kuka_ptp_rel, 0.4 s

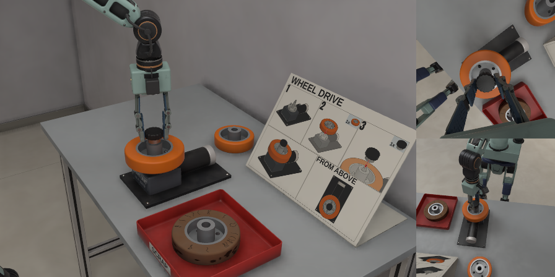R joints -17 38 -26 94 20 53 85, 560 -19 169, 0 0 -100, 98 -20 0, 48. Torso joints 416. Base. Camera 237 -1091 779, 36 79 -49, 91 -41 0

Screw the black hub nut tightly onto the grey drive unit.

PTP_REL {A1 -7.73, A2 3.20, A3 -11.66, A4 0.17, A5 9.81, A6 2.39, A7 38.23}
GRIP(37.9)
